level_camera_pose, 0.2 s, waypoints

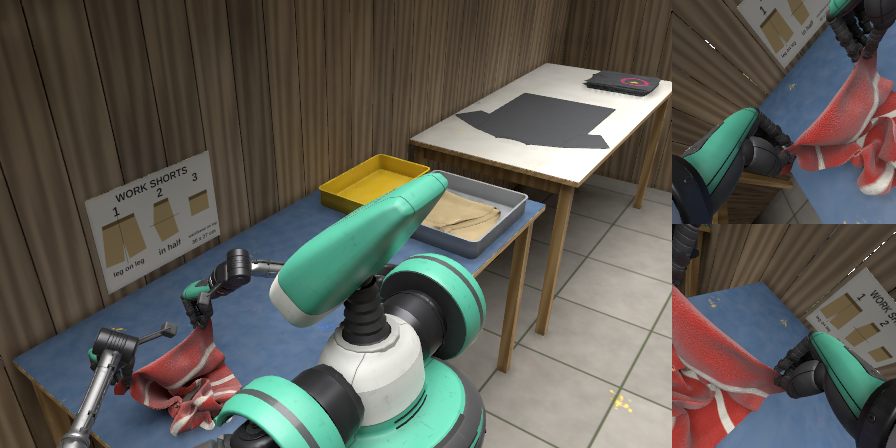R -346 893 1106, -9 99 5, -90 -10 43, 1, tips 14 35 125, 22 51 126, 1 52 126, -13 47 122, -28 49 110. L -464 888 929, -6 99 9, 52 11 -85, 0, tips 15 -35 124, 22 -50 126, 2 -50 126, -12 -47 122, -28 -49 109. Base. Camera 1035, -1 50 87, 100 3 0
R414723526491599505410490543001t500500500i500500500m500500500r500500500l500500500 L384722482494599509552511415000t500500500i500500500m500500500r500500500l500500500 B500500500

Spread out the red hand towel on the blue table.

R416717526488599507412486545000t506542477i496475487m504487493 L385716482492599513550516415000t506458478i496525487m504513493
